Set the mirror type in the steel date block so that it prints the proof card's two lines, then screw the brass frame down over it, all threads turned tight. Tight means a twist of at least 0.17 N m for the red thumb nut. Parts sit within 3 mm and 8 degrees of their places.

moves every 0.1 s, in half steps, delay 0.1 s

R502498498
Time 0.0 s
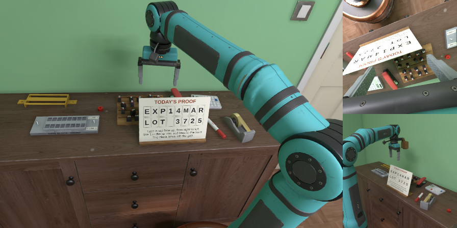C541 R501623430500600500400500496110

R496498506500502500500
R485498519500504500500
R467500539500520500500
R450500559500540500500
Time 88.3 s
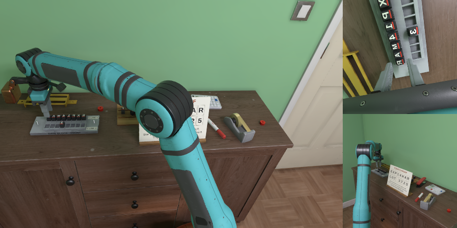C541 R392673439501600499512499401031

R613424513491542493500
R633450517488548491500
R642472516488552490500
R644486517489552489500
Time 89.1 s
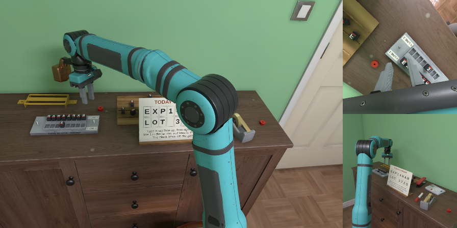C541 R435660445506599485457489410031

R645496517491550484500
R645496518491550482500
R646498517491550482500
R645504518493550480500
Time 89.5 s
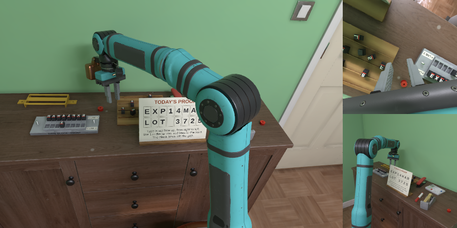C541 R460659448510597477431490428031

R640518518494548480500
R633536518494544479500
R612554514495536482500
R583568510497526486500
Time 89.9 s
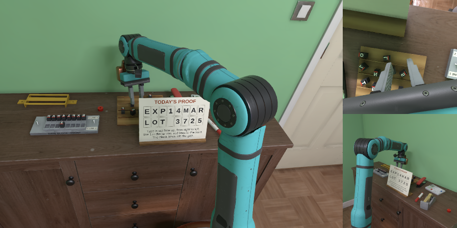C541 R483663451513594469413496451031

R551570506500514491500
R525560503500506496500
R511540500
hold
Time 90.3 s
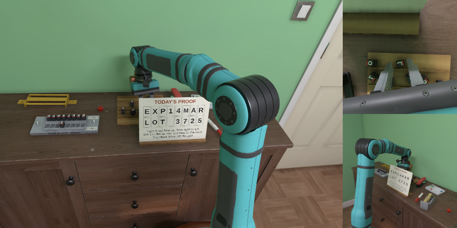C541 R492675452514593467409500459031

hold
hold
R501498498
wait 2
R503506499
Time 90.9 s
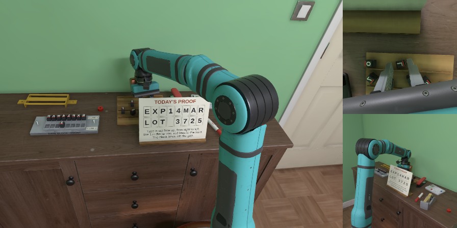C541 R492677452514593467409500459031

R503516499
R503524499
R501526498
R501524498
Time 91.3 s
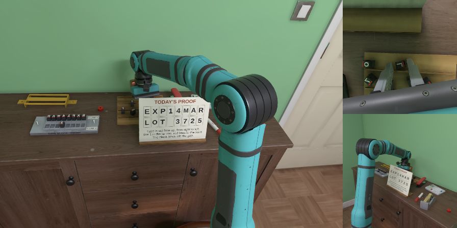C541 R492680452515593467409500459031

R501518498
R503512499
hold
hold
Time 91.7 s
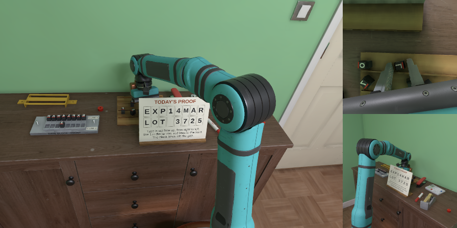C541 R492683452514593467409500459031

R501498498
R501498498500500500469
hold
hold
hold
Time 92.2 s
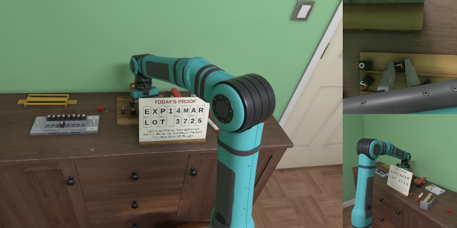C541 R492683452515593467409500459021

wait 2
R501480498
R501458498
R493424495502494501500
R484400493504486502500
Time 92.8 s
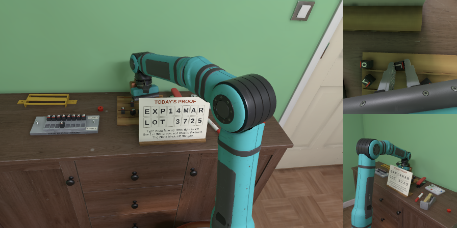C541 R492680452515593467409500459021

R455394484505468502500
R427406476507452503500
R399434469507440504500
R387458465508434503500
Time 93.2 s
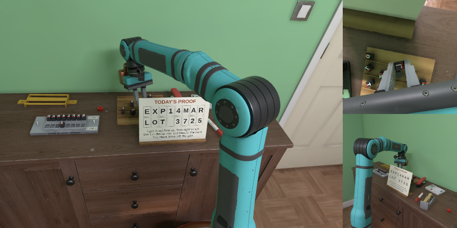C541 R483663450519595474419501442021

R380478462506432502500
R379488462506432500500
R378494461503432497500
R378498463504432495500
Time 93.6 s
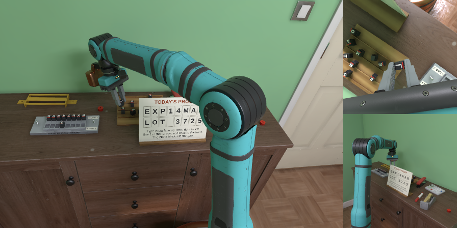C541 R462659444527595487448503414021

R379502461501432493500
R380506461501434491500
R387520463499436490500
R396536467498442488500
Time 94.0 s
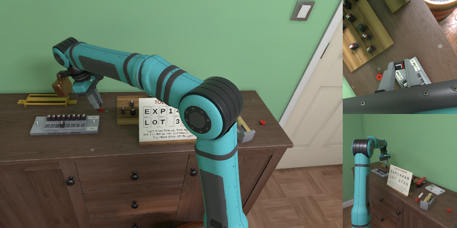C541 R444660438534594499482505402021

R419552473499454490500
R444562482498468492500
R473556490
R489544495
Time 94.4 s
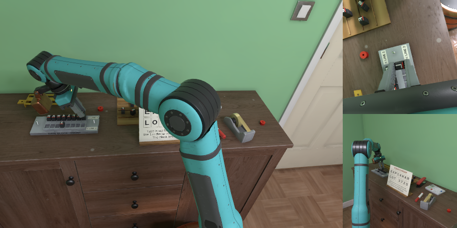C541 R428668434539592509512505401021

R498524498
hold
hold
R502498498
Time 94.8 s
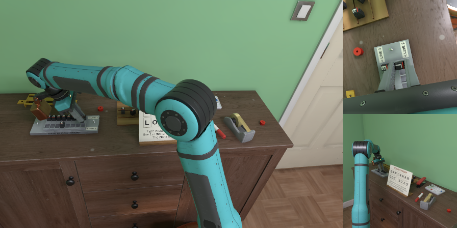C541 R427674433539592509514504401021

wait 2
R502502498
R502506498502500500500
R500510498
R500512498
R502512498
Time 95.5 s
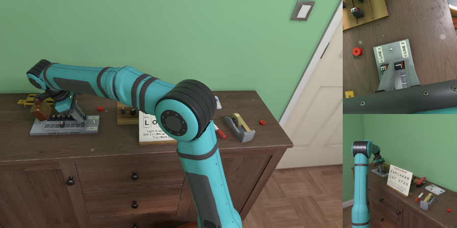C541 R427675433539592510514504401021

R502512498
R502510498
R502510498
R502510498
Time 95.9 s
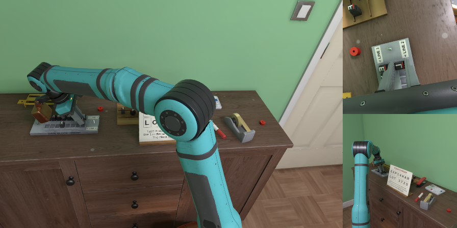C541 R427678433539592510514505401021

R500508498
R501504496
R499500496
R499498494
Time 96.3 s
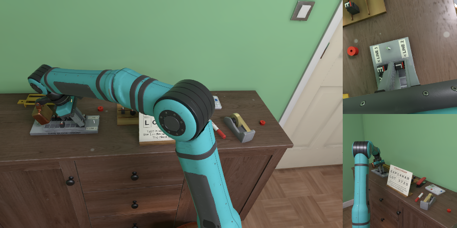C541 R426680433539592510514505401021

hold
R501502496495500503500
R502504498493500505500
R502508500491500507500
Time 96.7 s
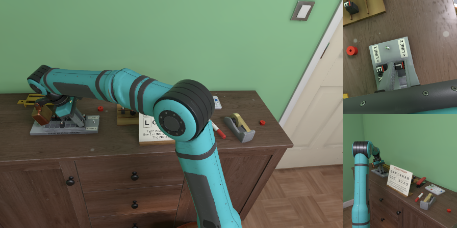C541 R426680433539592510514504401021

R504506501493500505500
hold
hold
hold
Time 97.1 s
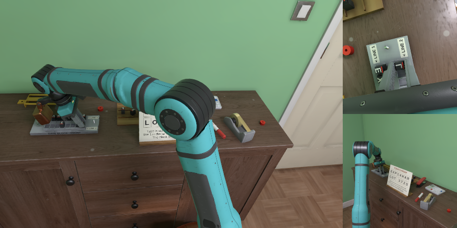C541 R426682433536593506514501401021

R502498498500500500510
hold
hold
hold
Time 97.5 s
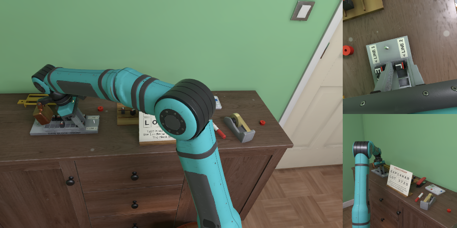C541 R426682433536593505514500401031

R502488498
R502470498
R508442501500504502500
R522410503501510504500
R547396510501524506500
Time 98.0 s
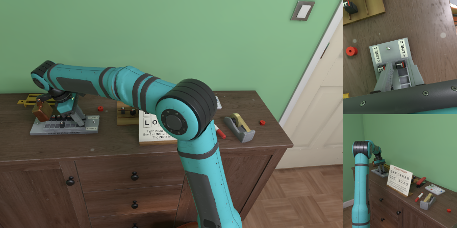C541 R427676433535593505513500401031

R581404517503540508500
R608426527501552508500
R627454532502560508500
R632474533501562508500
